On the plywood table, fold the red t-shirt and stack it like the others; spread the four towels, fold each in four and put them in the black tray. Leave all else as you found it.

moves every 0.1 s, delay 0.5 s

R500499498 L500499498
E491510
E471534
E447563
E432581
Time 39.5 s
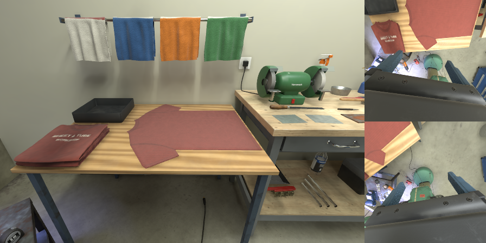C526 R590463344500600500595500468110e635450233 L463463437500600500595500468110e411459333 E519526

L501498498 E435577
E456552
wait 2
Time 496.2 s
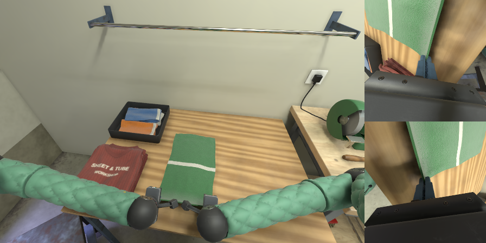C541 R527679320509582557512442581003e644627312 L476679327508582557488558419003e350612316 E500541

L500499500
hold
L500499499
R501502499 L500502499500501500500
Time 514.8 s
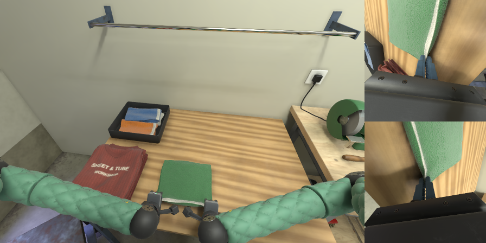C541 R528684323509577564511436576004e645627311 L477684331509577564489564424004e351614315 E500541

R499496491498500501504 L499495491498500500504
R499494489498500500500 L499494489
R499492489498500500504 L499492489498500501504e500496503
R499489493495500501500 L499489493495500501500e500490507
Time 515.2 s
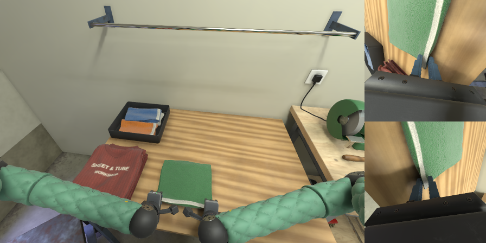C541 R528684323510577563511436576020e645627311 L476684331510577563489564424020e351614315 E500541

R500486498492500501504 L500486498492500501504
R501484500491500501500 L501483501491500501500
R500483501491501502503e505486506 L501483501491501502503
R500485501492507504500e504491503 L502485506491506504500
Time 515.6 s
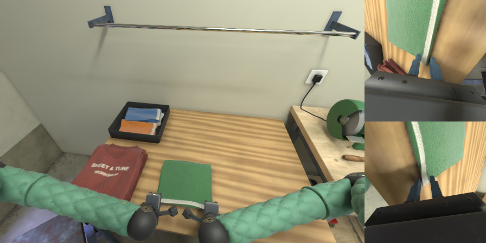C541 R528681319509579560511439579028e645627311 L476681327509579560488561422028e350613315 E500541

R499488501492512506503e502498499 L504487512492512506503
R497490501492515507500 L508489520493515508500
R496490502493515508503 L510490526493515508503
R495490503493515508500 L512490532492515508500
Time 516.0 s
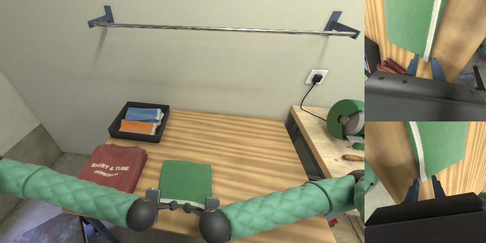C541 R528675319508587549514450586035e646623312 L476675327508587549485550415035e350608319 E500541

R494492503492515507503 L512491534492515507503
R492494503493515507500 L513493532492515507500
R492495503493515507500 L512495530493515507500e520474524
R491497503494516506500 L511497526494516506500e519479520
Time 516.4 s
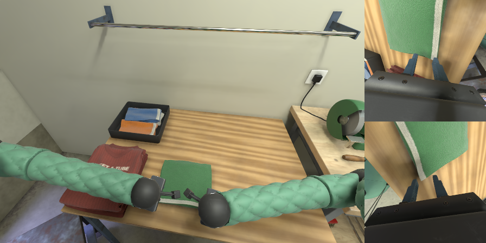C541 R526671320507593537538463585041e647624311 L479671337507592538462537415041e353596327 E500541

R490499504495517505505 L510498522495517505505e514484515
R487499504495518504500 L510499521495518504500e515486514
R485499504495517504500 L510499521495517503500e516485514
R484499505495517504500 L510499520495517504500e517487514
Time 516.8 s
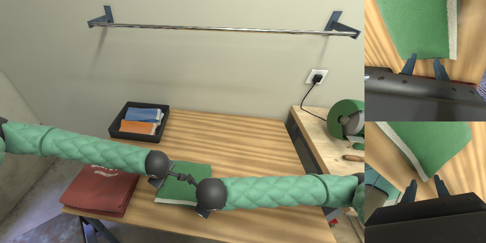C541 R523669322505596526557476579044e645628309 L484669349505596526443524422044e360585337 E500541

R484499505495517504505e483511505 L510499518495517504505
R484499505495518504500e486501512 L511498516495518504500
R485499504496517503500e488496515 L511498513495518503500
R485499504497517503500e489494515 L512498511496517502500
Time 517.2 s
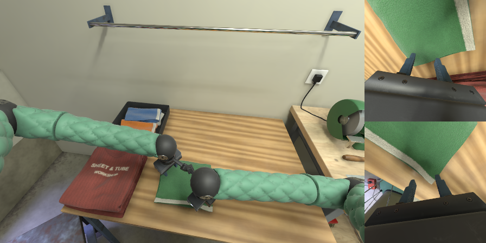C541 R518669324504598517577486562049e639634309 L489669359504598517423514438049e366577343 E500541

R486500503497517502500e489495514 L511500508497517502500
R488501504497517501500e489499510 L512501506498517502500
R488502504497517501500e489501508 L512502507498517501500
R488504503498517501500e489505505 L513504505498516501500
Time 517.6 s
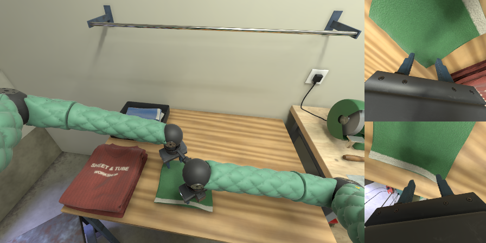C541 R511669326502600509591494541054e633636312 L493669366502600509409505460054e374573349 E500541

R489504503498516501500e489507501 L513504504498516501500
R489504503497516501500e491503504 L514504502497517501500
R490505503497516501500e494496509 L514504501497516501500
R493503502499510501500e497495507 L509503500499510500500
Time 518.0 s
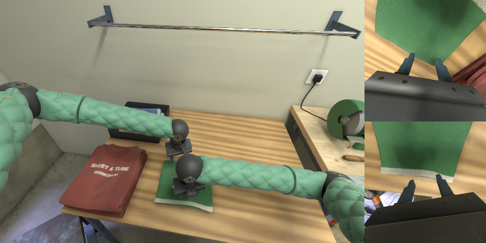C541 R506670328501600504599498516054e628636317 L499670370501600504401502485054e381571352 E500541

Re500497503 L503500499500503500500
hold
hold
hold
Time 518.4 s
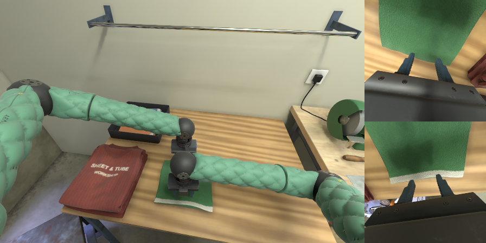C541 R501672330501600500600499491054e624637319 L504672372500600500400500509054e388571356 E500541

hold
R500508499 L498508500
R499517499 L497516500
R498520499 L496520499
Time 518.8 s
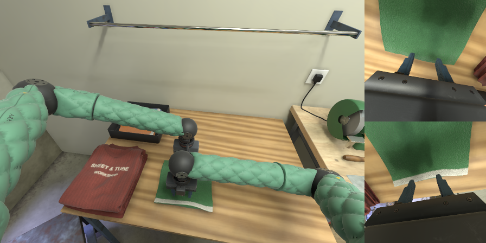C541 R500672330500600500599500489054e624636320 L505672372500600500401500512054e389571356 E500541

R498520500 L496520499
R499520500 L496520499
R499518499 L497519498
R499510499 L498511499
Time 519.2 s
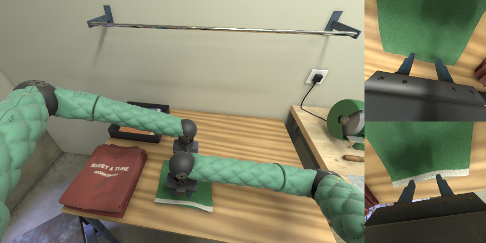C541 R500676330500600500599500489054e624638318 L504676372500600499401500511054e389573356 E500541

hold
hold
L500499499
hold
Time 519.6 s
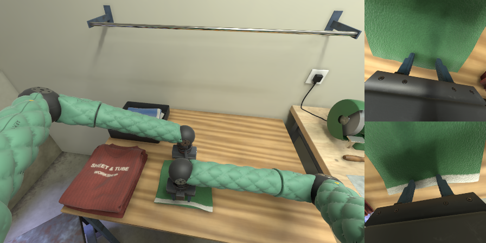C541 R500686330500600500599500489054e624640315 L503686372500600499401500511054e389579355 E500541

R500500499 L500500499
R500501499 L500501499
R500501499
R499501499 L500500499
L500501499
R500501499
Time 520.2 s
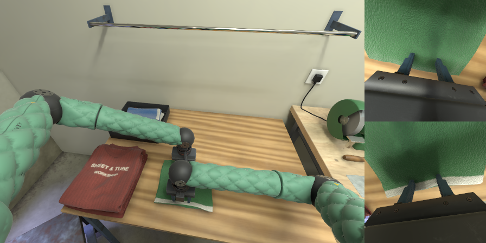C541 R500686330500600500599500489054e624641315 L503686372500600500401500511054e389579355 E500541

R500502499 L500501499
hold
hold
R500501499500500500492 L500501499501500500492
hold
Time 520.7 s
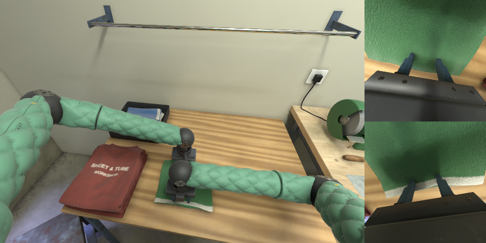C541 R500686331500600500599500489054e624641315 L503687372500600500401500511054e389580355 E500541

hold
hold
R500502499500500500493 L500502499500500500493
hold
L499501499
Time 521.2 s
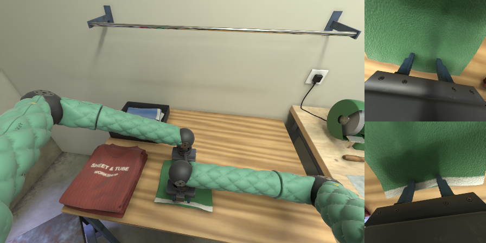C541 R500687331500600500599500489046e624641315 L503687372500600500401500511047e389580355 E500541

hold
R500501499500500500492 L500501499500500500493
hold
R500502498500500500493 L500502499500500500492
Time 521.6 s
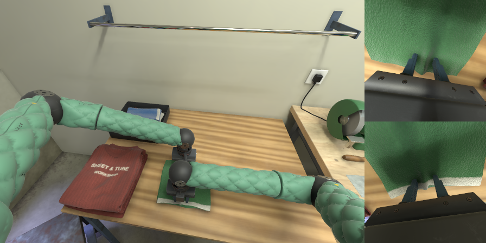C541 R500687331500600500599500489040e624641315 L503687372500600500401500511040e390580355 E500541

hold
R499502499500500499491 L499502499500500500492
L499501499
R500502498500500500493 L499501499500500500492
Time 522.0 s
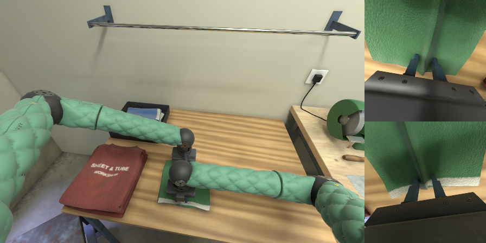C541 R500687331500600500599500489027e624641315 L503687372500600500401500511026e390580355 E500541

L500502499
R500502498500500500493 L500502499500500500493
R500501498500500500493 L500501499500500500493
L500502499501499500495
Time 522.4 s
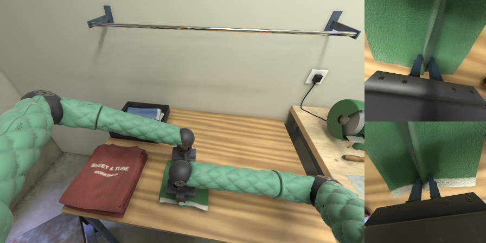C541 R499687331500600500599499489019e623641316 L503687372500600500401500511019e389580355 E500541

R499502498 L500502499501499500495
L499501499500500499495
hold
hold
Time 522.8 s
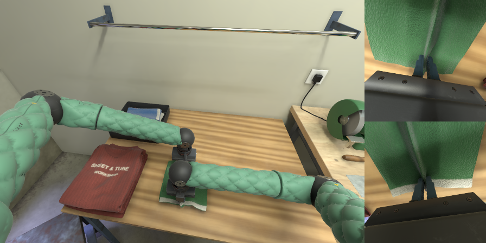C541 R500687331500600500599500489008e623641315 L503687372500600500401500512010e389580355 E500541

hold
L500502499
hold
hold
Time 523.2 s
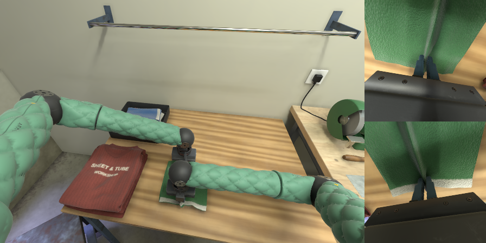C541 R500687331500600500599500489008e623641315 L503687372500600500401500511009e389580355 E500541

hold
hold
L500501499
hold
hold
L500502500
hold
hold
hold
L500501499
hold
hold
L500502500
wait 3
L500501499
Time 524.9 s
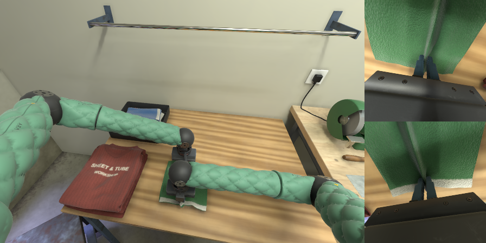C541 R500687331500600500599500489008e623641315 L503686372500600500401500511009e389580355 E500541

hold
hold
L500502500
hold
hold
hold
hold
L500501499
hold
hold
L500502500
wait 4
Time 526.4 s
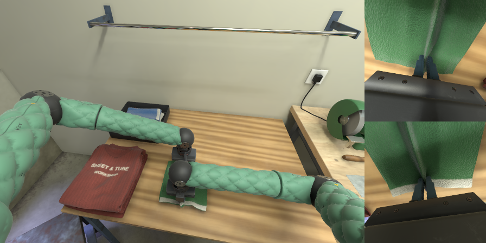C541 R500687331500600500599500489008e623641315 L503686372500600499401500511009e389580355 E500541

L500501499
hold
hold
L500502500
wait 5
L500501499
hold
hold
L500502500
hold
hold
R500500498 L500500499501499500500
R500498499500499500500 L500498499501498500500
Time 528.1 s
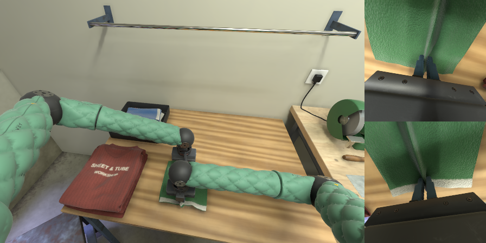C541 R500687331500600500599500489008e623641315 L503687372500600499401500511009e389580355 E500541

R499495499500498500500 L500495499501498500500
R499491499499498500500 L500491499501498500500
R500485499 L499485499
R500479499 L499480499500499500500
R499473499 L500473499
R499468499 L500468499
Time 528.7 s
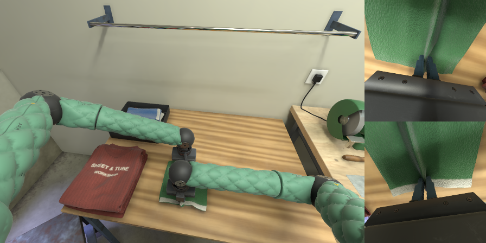C541 R500686331500600500600500491008e623641316 L503685372500600500400500510009e389579355 E500541

R499462499e498481518 L499462500e497480503
R499459500e500465530 L499459500
R498459501e502454536 L499459501
R499462500500500500500e501458530 L499461501
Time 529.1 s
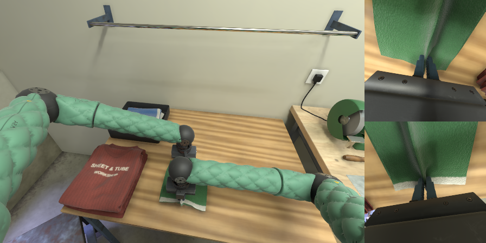C541 R500679331500600499600500491008e623639318 L503679372500600500400500508008e387575354 E500541

R499464500e500463525 L499464501
R498470500500499500500e499466521 L498470501500499500500
R497474503500494500500e498471517 L495473504501494500500
R497476507500490500500 L491476507501490500500
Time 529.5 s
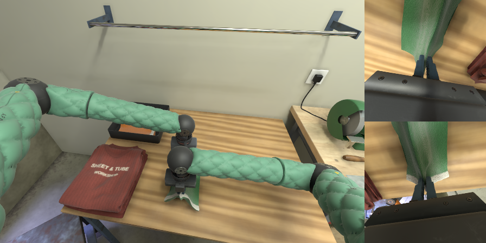C541 R499663331500600500600500491008e623626329 L502663372500600501400500508008e384566355 E500541

R497479512501488499500 L484479512501488500500
R496479517501487499500 L479479517501487500500
R495482520501487499500 L475482519501486500500
R494484522501487500500 L472484520501486500500
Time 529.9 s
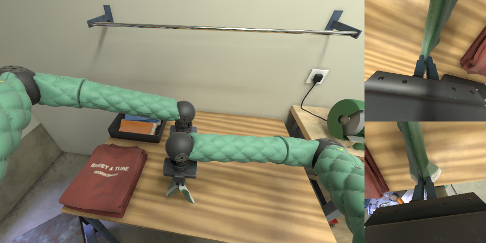C541 R498648332500600500600500495008e622611338 L501648373500600501400500505008e382558354 E500541

R494487523501487500500 L470487520502487500500e479494488
R493490523501487500500 L470490519502487500500
R491493522501486499500 L470493517501486500500
R489495523501485499500 L469494516501485499500
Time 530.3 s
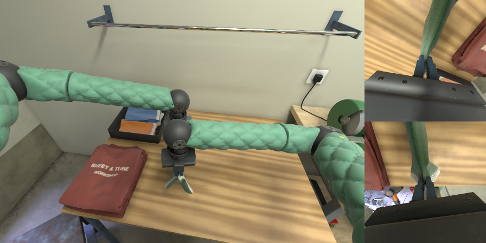C541 R497640338500600501599499511008e620603343 L495640379500600502401501489008e374554350 E500541

R487496524501485499500 L467496516501485499500
R485496524501485499500 L466496515501485499500e484501488
R483497525501485499500 L465496515501485499500e482500486
R482497526501486500500e481492511 L464497515502485500500e484502487
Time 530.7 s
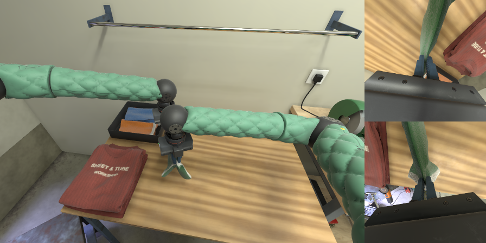C541 R494635349500600503595499530008e617597347 L482635388500600504405501469008e365551344 E500541

R481498527501485500500 L464498515501485500500e483505486
R480496528502485499500 L464495515501485499500e484501486
R479499526502485499500 L464498512501485499500
R479498526501485499500 L464498512501485500500
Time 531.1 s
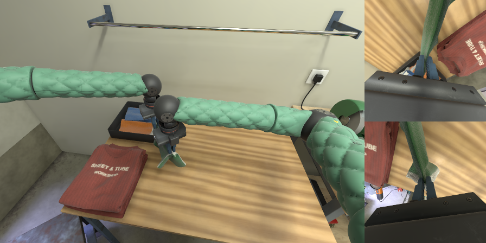C541 R488635360501600504586497551008e611594351 L467635395501600505414503449008e355552336 E500541

R479499527501486499500 L465498512501485500500
R477500528501487499500 L464499511501486499500e488503488
R475500528501487499500 L463499510501487499500
R474500528501487500500 L463500510501487499500
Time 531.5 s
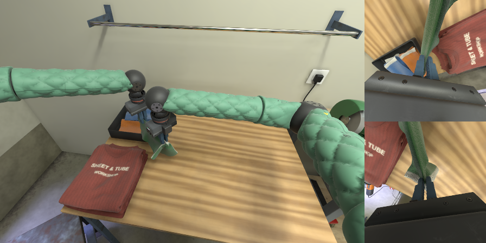C541 R479633372502600506573495568008e602588356 L451633401501600506427505432008e346551328 E500541

R475502526501487499500 L465502509501487500500
R476501525501487499500 L467500509501487500500
R478502522501487499500e481500503 L472500507500487500500e496503495
R482502518501488499500e473497505 L476501506500487499500e498502497
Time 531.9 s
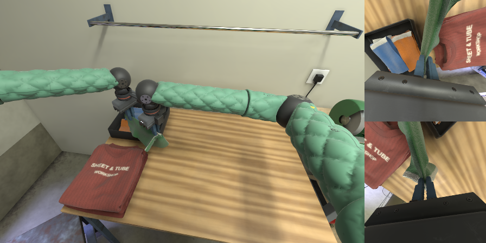C541 R468635385502600507555493583008e591586359 L433635407501600508445507417008e340553321 E500541

R485502513501492499500 L482501505501490500500
R487501510501495500500 L485501504501494500500
R490503507501496500500 L488503502500496500500
R493503505500496500500 L491502501500497500500
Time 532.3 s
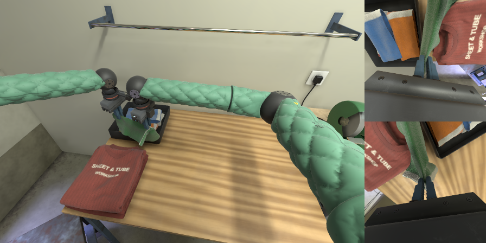C541 R458636396502600507540493591008e580584362 L420636411501600508460508409008e335554315 E500541

R497502502500498500500 L496501500500498500500
hold
hold
hold
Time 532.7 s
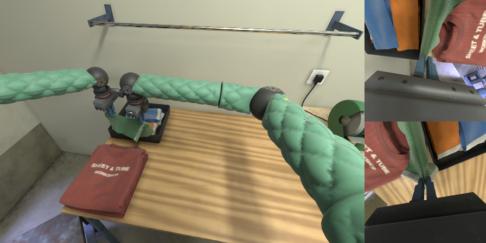C541 R451636402502600508529492595007e573582363 L412637414501600509472508404008e333553312 E500541

R501499499
hold
hold
hold
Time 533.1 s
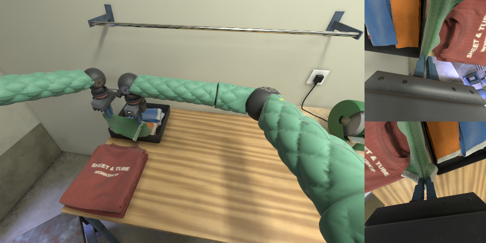C542 R450637403501600508527492596007e572582363 L411637414501600508473508404008e333554312 E500541

hold
L501498499
hold
hold
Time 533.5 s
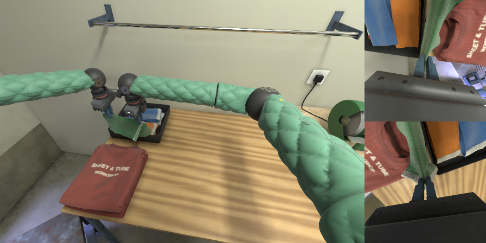C541 R450638403501600508527492596007e571582363 L411637414501600508473508404008e333554312 E500541

hold
hold
hold
R501507496500496500500 L501507498500496500500
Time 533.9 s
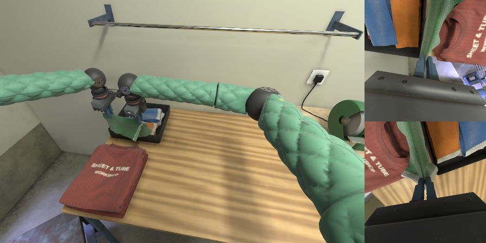C541 R450638403501600508527492596007e571582363 L411637414501600508473508404008e333554312 E500541

R501516494500493500500 L501517496499492500500
R501520495499491500500 L501522497499491500500
R501519498499492500500 L500521499499492499500
R502519501499495500500 L500523500499495500500e508509510
R502518503 L501522501
R503517506499499500500 L502520503
R503514510 L502517505499499500500
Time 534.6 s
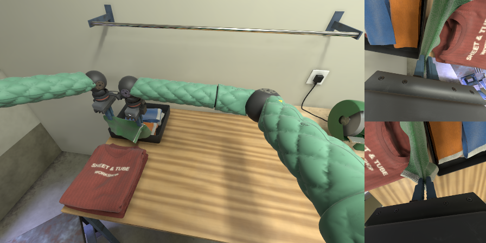C541 R450643402501600508519492598007e571585362 L411644413500600507481507402008e334556313 E500541

R504510516499500500500e489504499 L502512509
R504507520e487501500 L502505512499499500500
R505504523499500500500 L503502515499500501500
R505504523 L504502517499500501500
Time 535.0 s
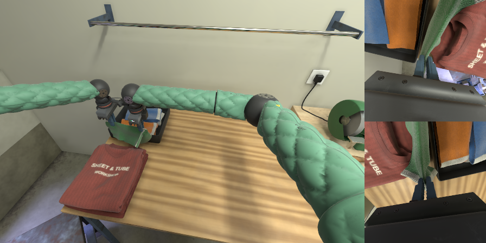C541 R450652403501600506515494599007e571589361 L411654414500600506485506401008e336559315 E500541

R505504523 L504502517
R504506520 L504503517
R503506518 L503504516
R503507516 L503505515
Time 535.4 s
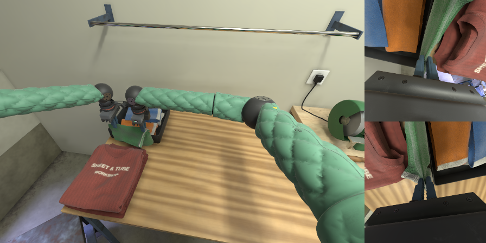C542 R451657412501600504515496599007e568590361 L411658420500600504485504401008e340562320 E500541

R504508515 L503507514e519508518
R504509514 L503508514
R504510514 L503508513
R503510514e481504498 L503509512
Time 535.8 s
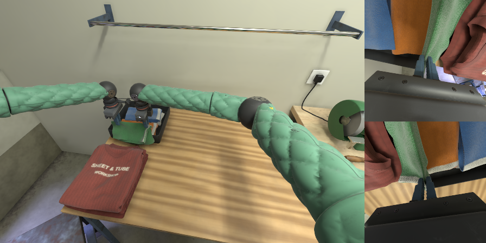C542 R453659420501600504515496599007e565591361 L413660426500600504485504401008e345564325 E500541

R503509513e480503498 L503510512
R503508513 L502509512
R503509513 L503508512
R503508512 L503508512
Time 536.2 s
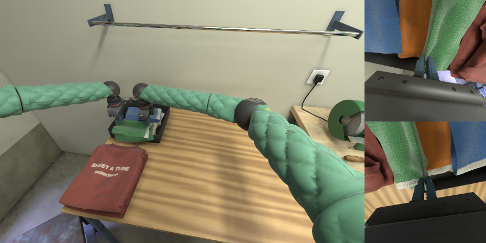C542 R454663427501600504515496599007e562592360 L413664433500600504485504401008e350565330 E500541

R503506512 L503507511
R503505511 L503505509
R502503506 L501502505
hold
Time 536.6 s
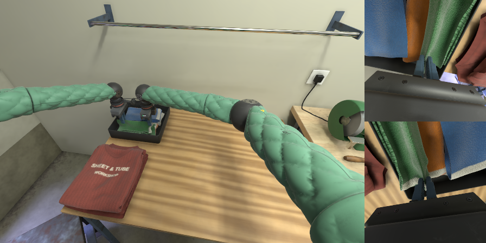C542 R455669434501600504515496599007e558593360 L415670439500600504485504401008e355569333 E500541

hold
hold
hold
hold
